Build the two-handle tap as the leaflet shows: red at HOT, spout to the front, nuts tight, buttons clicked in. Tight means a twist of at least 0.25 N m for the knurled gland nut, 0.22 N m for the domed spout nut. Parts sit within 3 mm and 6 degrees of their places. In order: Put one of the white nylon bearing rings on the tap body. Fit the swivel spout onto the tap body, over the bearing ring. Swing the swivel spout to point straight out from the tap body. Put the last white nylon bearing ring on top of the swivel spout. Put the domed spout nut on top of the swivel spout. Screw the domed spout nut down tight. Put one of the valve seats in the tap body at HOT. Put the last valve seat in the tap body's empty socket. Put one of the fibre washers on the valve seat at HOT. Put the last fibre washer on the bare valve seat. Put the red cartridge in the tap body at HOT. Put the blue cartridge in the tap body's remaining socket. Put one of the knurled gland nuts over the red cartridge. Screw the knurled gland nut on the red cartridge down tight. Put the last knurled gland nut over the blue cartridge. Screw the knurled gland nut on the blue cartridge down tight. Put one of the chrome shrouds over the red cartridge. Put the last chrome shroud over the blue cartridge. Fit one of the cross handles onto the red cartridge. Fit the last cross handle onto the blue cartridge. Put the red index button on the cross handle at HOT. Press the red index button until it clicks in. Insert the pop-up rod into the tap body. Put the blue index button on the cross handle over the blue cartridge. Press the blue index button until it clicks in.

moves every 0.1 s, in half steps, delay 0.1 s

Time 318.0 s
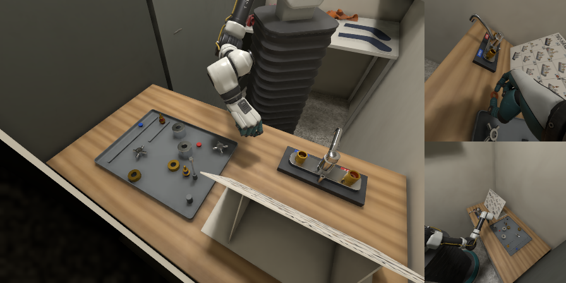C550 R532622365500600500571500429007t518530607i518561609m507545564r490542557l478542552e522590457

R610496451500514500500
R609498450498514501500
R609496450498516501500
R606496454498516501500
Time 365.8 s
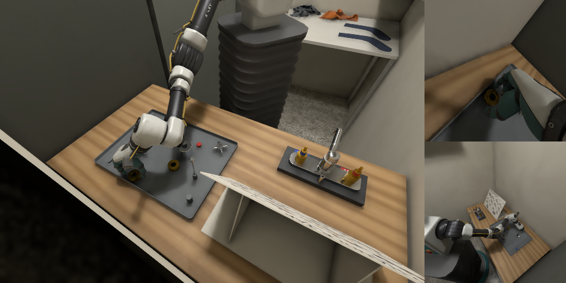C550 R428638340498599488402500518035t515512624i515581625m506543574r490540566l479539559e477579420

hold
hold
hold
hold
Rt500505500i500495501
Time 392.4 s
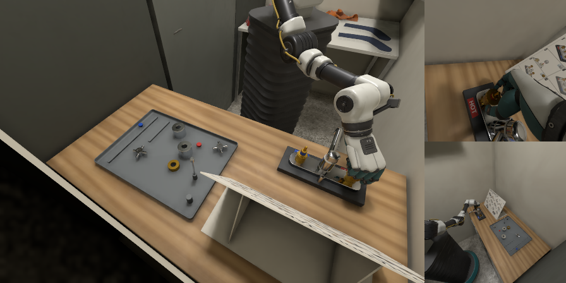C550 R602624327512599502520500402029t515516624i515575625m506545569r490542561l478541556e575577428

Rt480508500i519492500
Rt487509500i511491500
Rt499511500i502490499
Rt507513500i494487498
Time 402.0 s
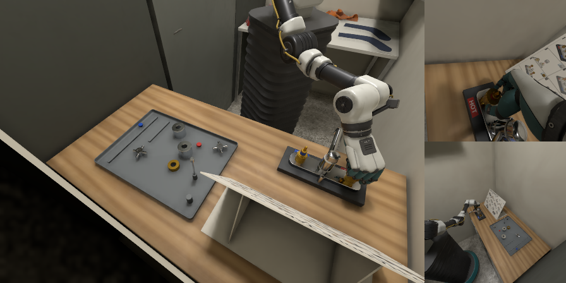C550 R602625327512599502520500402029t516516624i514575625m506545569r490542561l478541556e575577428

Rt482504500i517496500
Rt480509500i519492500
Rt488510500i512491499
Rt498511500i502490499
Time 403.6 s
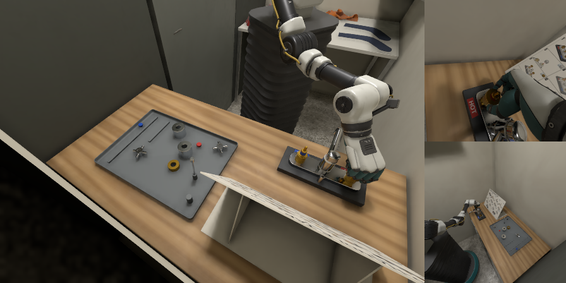C550 R602625327512599502520499402023t514519625i516570625m506545569r490542561l478541556e575577428

Rt502496499i499506500
Rt500496500
Rt493497500i506503500
Rt484502500i514498500
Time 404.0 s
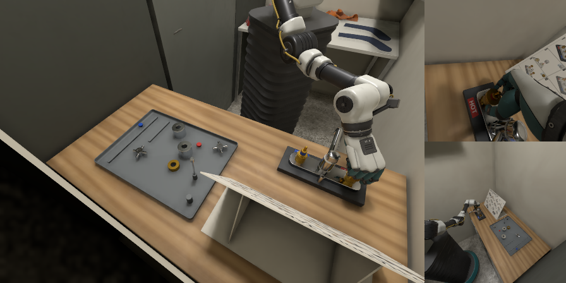C550 R603625327512599502520500402029t516516624i514575625m506545569r490542561l478541556e575577428

Rt480507500i519493500
Rt484510500i515491500
Rt494510500i506490499
Rt504513500i497488498
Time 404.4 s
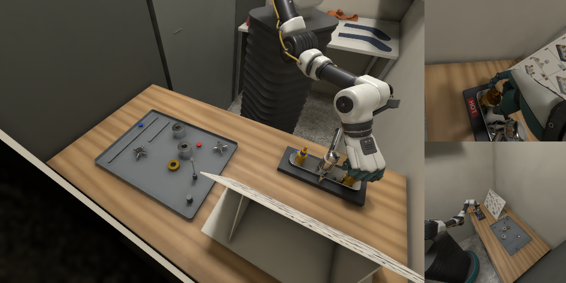C550 R602625327512599502520500402019t495522624i535568625m506545569r490542561l478541556e575577428

Rt510514499i493487497
Rt511509500i493490498
Rt511508500i493491498
Rt512508500i492492498
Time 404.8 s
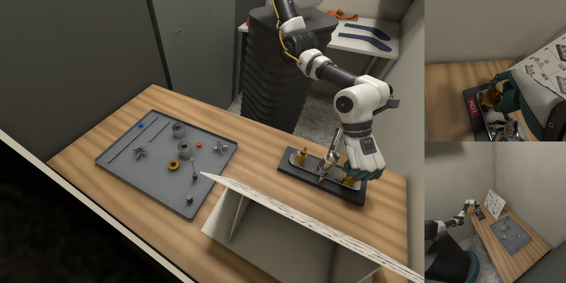C550 R602625327512599502520500402013t497526624i533563625m506545569r490542561l478541556e575577428

Rt513508499i492492497
Rt514509498i491492496
Rt515510497i491492496
Rt514512497i491491497
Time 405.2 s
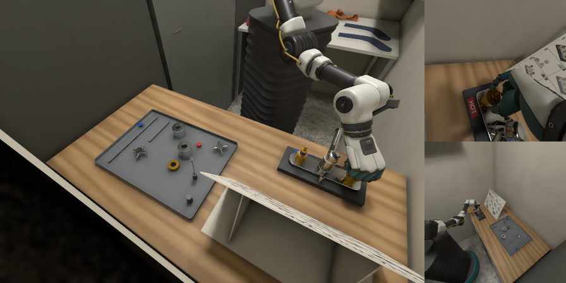C550 R602625327512599502520500402020t504521625i526568625m506545569r490542561l478541556e575577428

Rt513513497i492490497
Rt511514497i495489498
Rt505500500i497502501
Rt502497500i498504501
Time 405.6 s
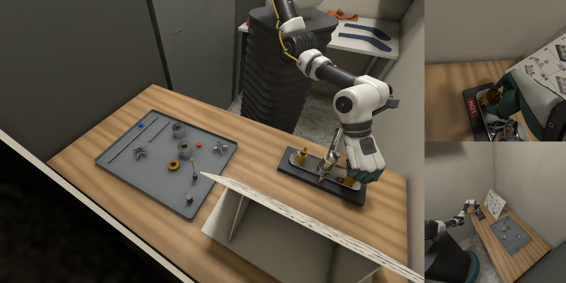C550 R602625327512599502520499402023t516519625i515571625m506545569r490542561l478541556e575577429

Rt501496500i499505500
Rt496497499i503503499
R501498502t488500500i512500500
Rt481505500i518495500
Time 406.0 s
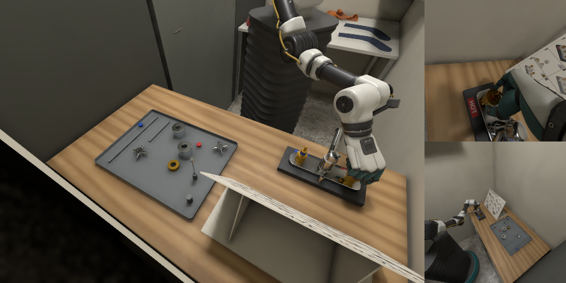C550 R603625327512599502520500402029t512516624i519575625m506545569r490542561l478541556e575577428

Rt481508500i518492500
Rt489510500i509491499
Rt500512500i500489499
Rt508514500i493487498
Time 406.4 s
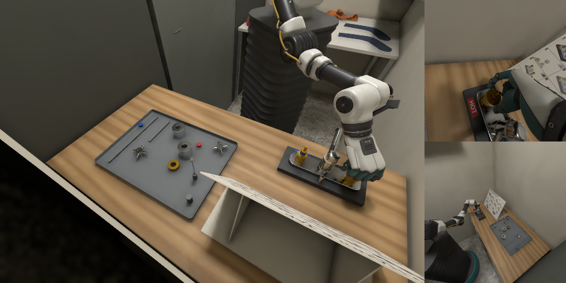C550 R602625327512599502520500402014t495526625i534565625m506545569r490542561l478541556e575577428

Rt510513499i493488497
Rt511508500i493491497
Rt512507500i493492497
Rt513507499i492493497
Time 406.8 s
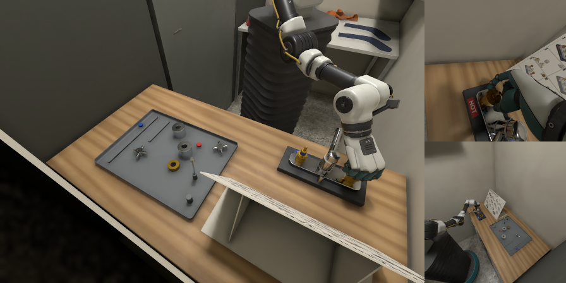C550 R602625327512599502520500402013t497526624i532563625m506545569r490542561l478541556e575577428

Rt514508499i491493497
Rt515509498i491492497
Rt515511498i491491497
Rt514512497i492490497
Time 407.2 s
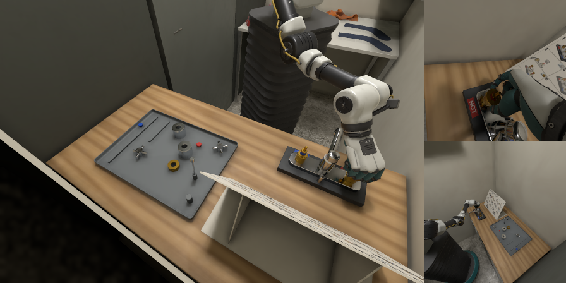C550 R602625327512599502520500402021t506521625i523569625m506545569r490542561l478541556e575577428

Rt512514497i494489497
hold
Rt503499499i498503500
Rt502496499i499506500
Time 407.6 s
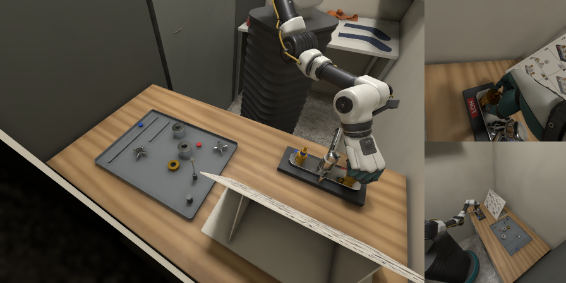C550 R602625327512599502520499402023t516519625i515570625m506545569r490542561l478541556e575577428

Rt499496499i501505500
Rt491498500i508502500
Rt483503500i516497500
Rt480508500i519492500
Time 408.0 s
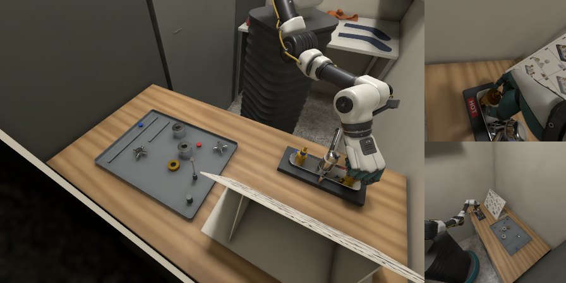C550 R602625327512599502520500402030t511515624i519575625m506545569r490542561l478541556e575577428

Rt486509500i513491500
Rt496511500i504490499
Rt505513500i495488498
Rt509514500i492487497
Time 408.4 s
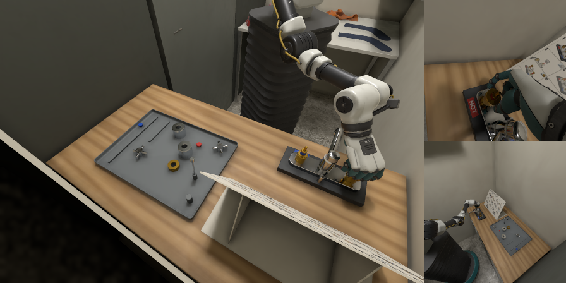C550 R602625327512599502520500402012t496527624i534563624m506545569r490542561l478541556e575577428

Rt511509501i494491498
Rt511508500i493491498
Rt512507499i492492497
Rt513507499i491492497
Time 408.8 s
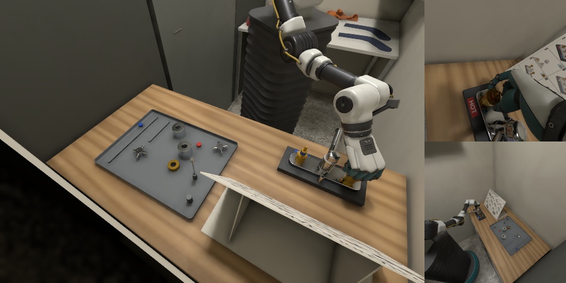C550 R602625327512599502520500402014t499525625i530565625m506545569r490542561l478541556e575577428

Rt514508498i491492496
Rt515510498i491491497
Rt515511497i492491497
Rt513513497i493489497
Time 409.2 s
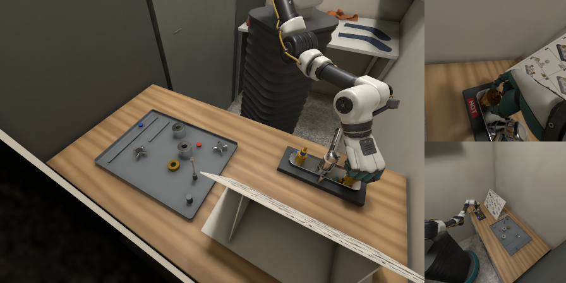C550 R602625327512599502520500402021t507520625i521569625m506545569r490542561l478541556e575577428

Rt510514497
Rt504499499i497502500
Rt502496499i499505500
Rt501496500i499505500
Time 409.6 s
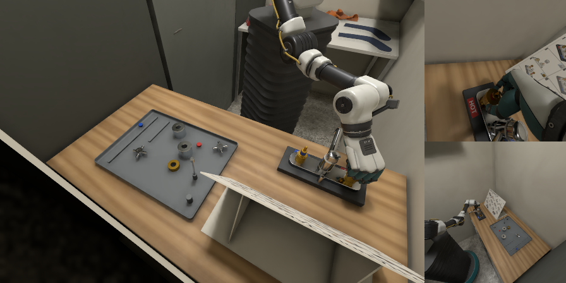C550 R602625327512599502520500402024t516518624i514571625m506545569r490542561l478541556e575577428

Rt495497500i505503500
Rt486501500i513499500
Rt480506500i519494500
Rt482509500i517492500
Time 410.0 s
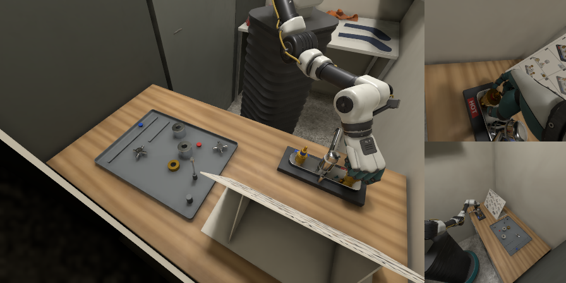C550 R603625327512599502520500402028t507516624i523574625m506545569r490542561l478541556e575577428

Rt492510500i508491499
Rt502512500i498489499
Rt509514500i492487498
Rt512510500i493490498
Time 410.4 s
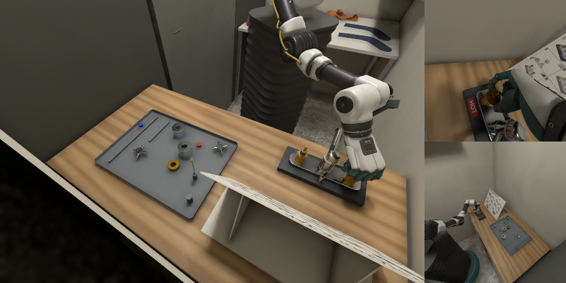C550 R602625327512599502520500402013t495526624i534563625m506545569r490542561l478541556e575577428

hold
Rt512508500i493492497
Rt513508499i492492497
Rt514509498i491493496
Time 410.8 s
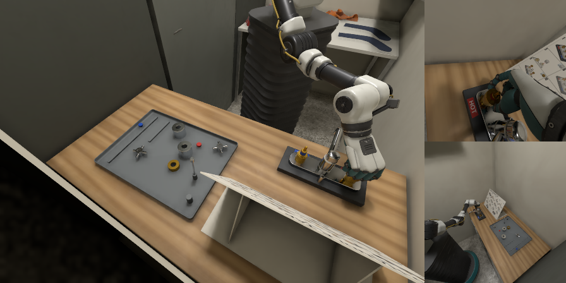C550 R602625327512599502520500402015t499524625i531564625m506545569r490542561l478541556e575577428

Rt514510498i490492497
Rt514512497i490491497
Rt513513497i492490497
Rt511514497
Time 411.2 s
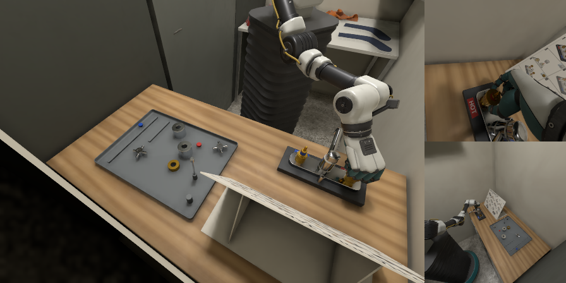C550 R602625327512599502520499402023t510519625i519569625m506545569r490542561l478541556e575577428

Rt506501499i497502500
Rt503498500i498504501
Rt502496500i498505501
Rt498497500i501503500
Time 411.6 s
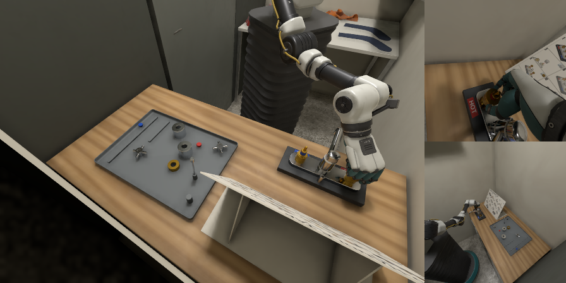C550 R602625327512599502520500402026t516518624i514573625m506545569r490542561l478541556e575577428

Rt489499500i509501500
Rt482504500i517496500
Rt480508500i519492500
Rt488510499i512491499
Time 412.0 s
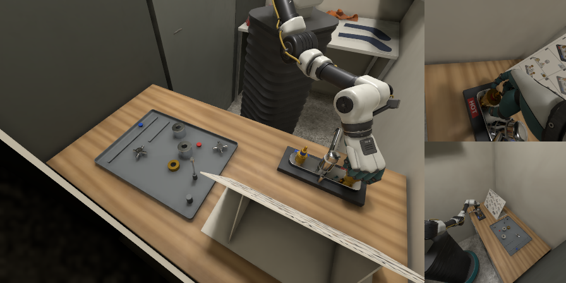C550 R603625327512599502520500402027t502517625i527573626m506545569r490542561l478541556e575577428

Rt498511500i502490499
Rt507513500i494488498
Rt509513500i492487497
Rt511508500i494491497
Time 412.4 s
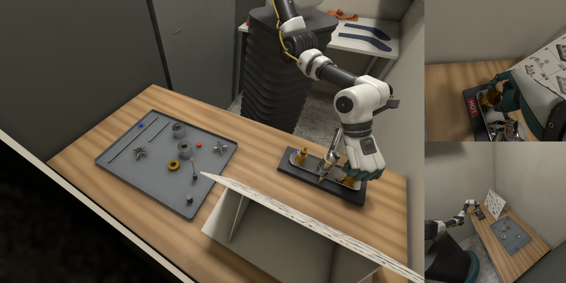C550 R602625327512599502520500402012t496527625i533563625m506545569r490542561l478541556e575577428

Rt512507500i494492497
Rt513507499i493493497
Rt513508499i491493497
Rt514509498i490493497
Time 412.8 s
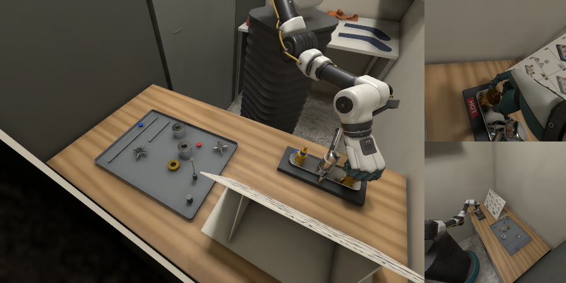C550 R602625327512599502520500402016t500524624i530565625m506545569r490542561l478541556e575577428

Rt515510498i491492497
Rt514512497i492490497
Rt513513497i494489497
hold
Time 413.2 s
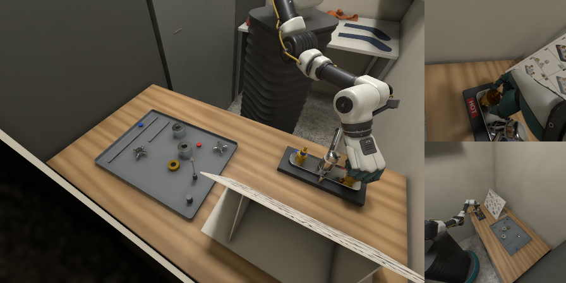C550 R602625327512599502520499402023t511519625i518570625m506545569r490542561l478541556e575577428

R501498504t504499499i497503500
Rt502496499i499506500
Rt499496500
Rt493497500i506503500
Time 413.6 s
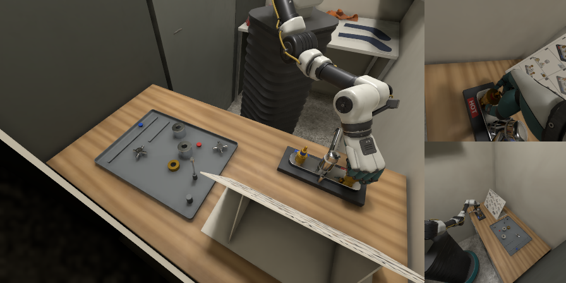C550 R602625327512599502520500402027t517517624i514574625m506545569r490542561l478541556e575577428

Rt484502500i514498500
Rt480507500i519493500
Rt484510500i515491500
Rt494511500i506490499
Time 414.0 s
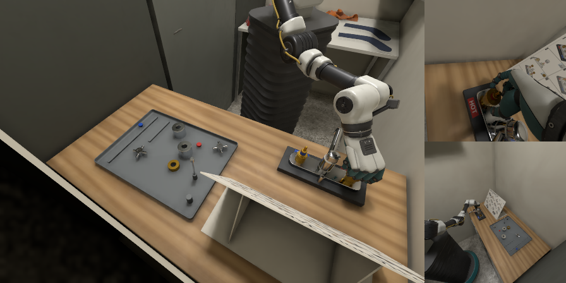C550 R602625327512599502520500402024t498519624i531571625m506545569r490542561l478541556e575577428

Rt504513500i497488499
Rt509514500i492487498
Rt511509500
Rt511508500i493491497
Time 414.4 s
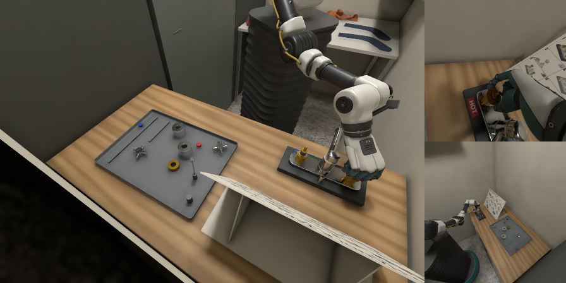C550 R602625327512599502520500402012t496527624i533563625m506545569r490542561l478541556e575577428

Rt512508500i493492497
Rt513508499i492492496
Rt514508498i491492496
Rt515509498i491491497
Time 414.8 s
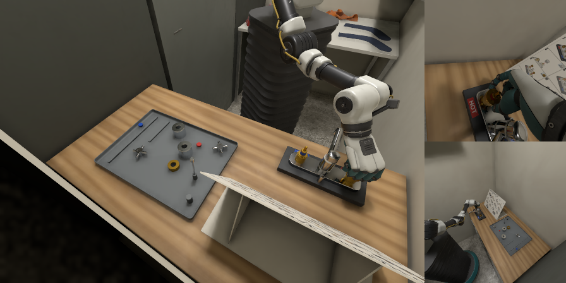C550 R602625327512599502520500402017t501524625i528567625m506545569r490542561l478541556e575577428

Rt515510497i491490497
Rt514512497i493489497
Rt512513497
Rt506500500i497502500
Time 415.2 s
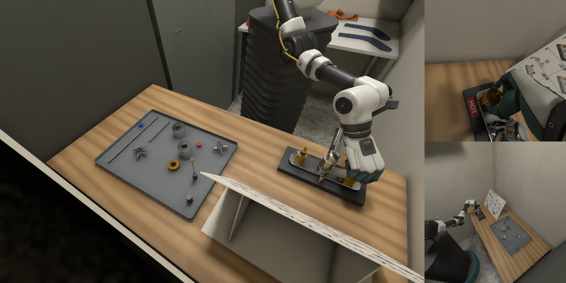C550 R602625327512599502520500402023t513520624i517570625m506545569r490542561l478541556e575577428

Rt503497500i498505501
Rt502496500i499505500
Rt496497500i502503500
Rt488500500i511500500
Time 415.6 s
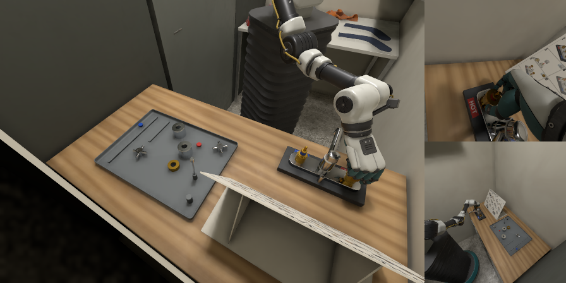C550 R603625327512599502520499402028t517516624i514575625m506545569r490542561l478541556e575577428

Rt481505500i518495500
Rt481508500i518492500
Rt489510500i509491499
Rt500512500i500489499
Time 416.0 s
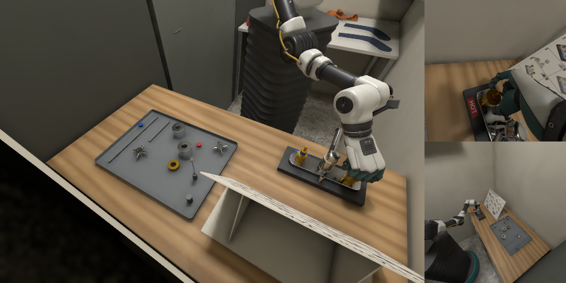C550 R602625327512599502520500402021t496521625i534569625m506545569r490542561l478541556e575577428

Rt508514500i493487498
Rt510513499i493488497
Rt511508500i493491497
Rt512508500i493492497
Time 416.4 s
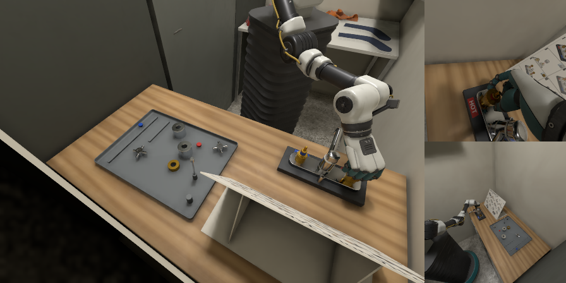C550 R602625327512599502520500402012t496527624i533563625m506545569r490542561l478541556e575577428

Rt513507499i492492497
Rt514508499i491492497
Rt515509498i491492497
Rt515511498i491491497
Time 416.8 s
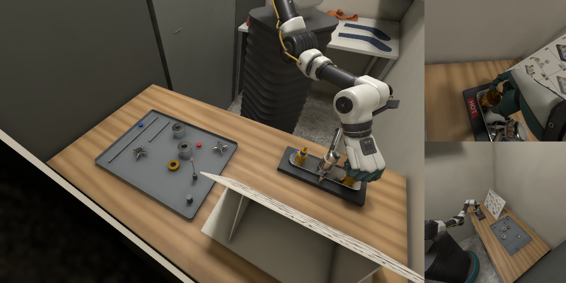C550 R602625327512599502520500402019t502522625i526567625m506545569r490542561l478541556e575577428

Rt514513497i492490497
Rt512514497
Rt509515497i497488497
Rt503498499i498503500
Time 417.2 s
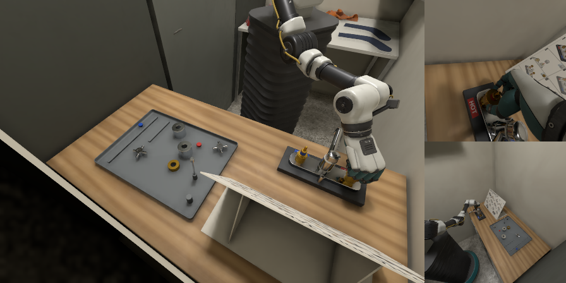C550 R603625327512599502520499402023t515519625i516570625m506545569r490542561l478541556e575577428

Rt501496499i499506500
Rt498496499
Rt490498500i507502500
Rt483503500i516497500
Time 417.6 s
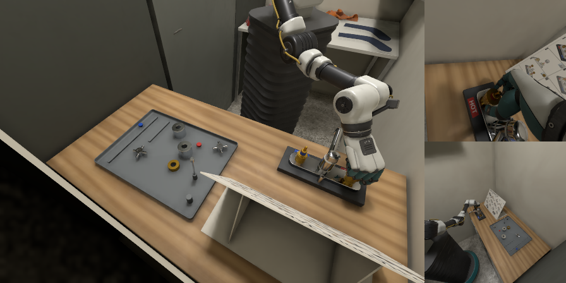C550 R602625327512599502520500402029t516516624i514576625m506545569r490542561l478541556e575577428

Rt480508500i520492500
Rt486510500i514491500
Rt496511500i504490499
Rt505513500i495488498
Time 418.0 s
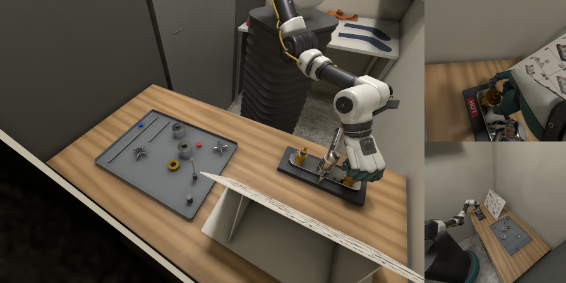C550 R602625327512599502520500402018t495523624i535568625m506545569r490542561l478541556e575577428

Rt509513500i492487497
Rt511508501i494491498
Rt511508500i494492497
Rt512507499i493493497
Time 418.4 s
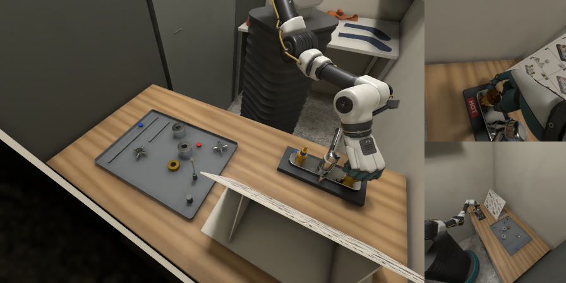C550 R602625327512599502520500402012t497527625i532563625m506545569r490542561l478541556e575577428

Rt513507499i491493497
Rt514508498i490493497
Rt515510498i491492497
Rt515511497i492491497
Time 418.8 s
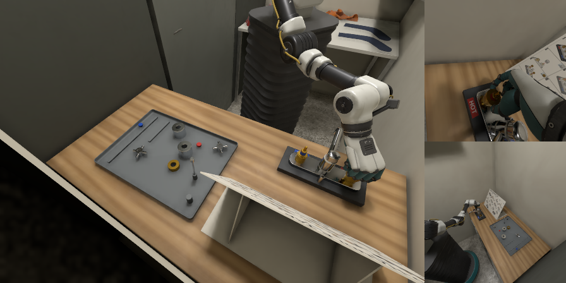C550 R602625327512599502520500402021t506521625i523568625m506545569r490542561l478541556e575577428

Rt513513497i493490497
Rt511514497i496489498
Rt504499500i497502501
Rt502496499i499505500
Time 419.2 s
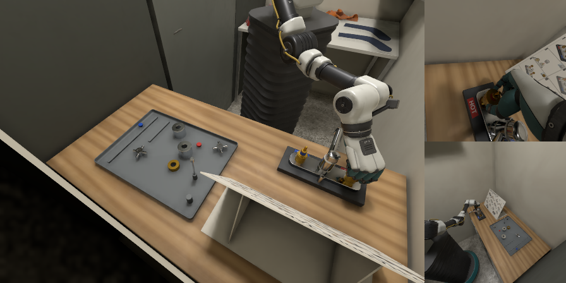C550 R602625327512599502520499402023t516519625i515570625m506545569r490542561l478541556e575577428

Ri499505500
R501498502t494497500i504503500
Rt486501500i513499500
Rt480506500i519494500
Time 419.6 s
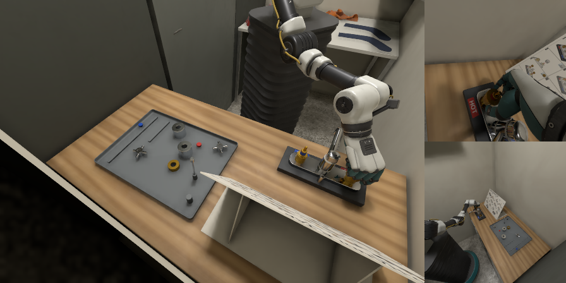C550 R603625327512599502520500402030t514515624i517575625m506545569r490542561l478541556e575577428

Rt482509500i517492500
Rt492510500i508491499
Rt502512500i498489498
Rt509514500i492487497
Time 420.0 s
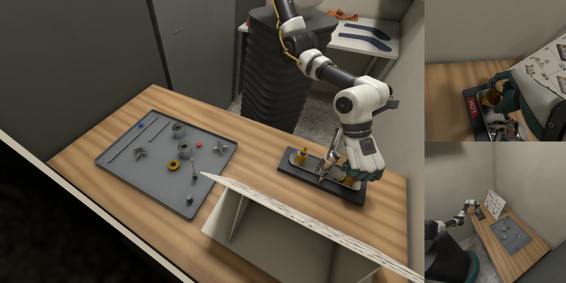C550 R602625327512599502520500402015t495525624i535566625m506545569r490542561l478541556e575577428

Rt511509501
Rt511508500i493491498
Rt512508499i493491497
Rt513508499i492492497
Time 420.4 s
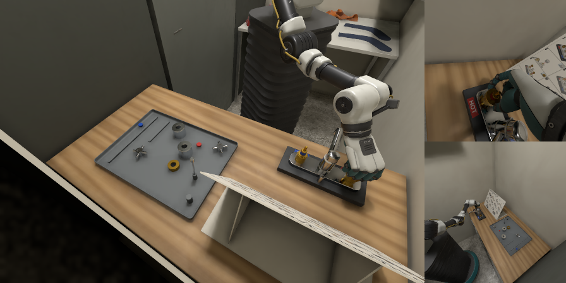C550 R602625327512599502520500402015t499525625i531565625m506545569r490542561l478541556e575577428

Rt513509498i491492496
Rt514510498i491492497
Rt514511497i491491497
Rt513512497i492490497
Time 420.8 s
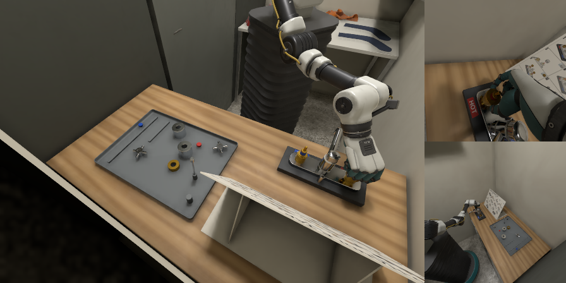C550 R602625327512599502520500402021t508520625i521569625m506545569r490542561l478541556e575577428

Rt511513497
Rt505500500i496502501
Rt503498500i498504501
Rt502496499i499506500
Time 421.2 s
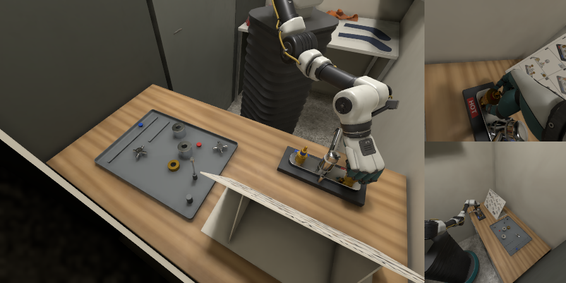C550 R602625327512599502520500402024t515519625i515571625m506545569r490542561l478541556e575577428

Rt498497500i502504500
Rt489499500i509501500
Rt482504500i517496500
Rt480508500i518492500
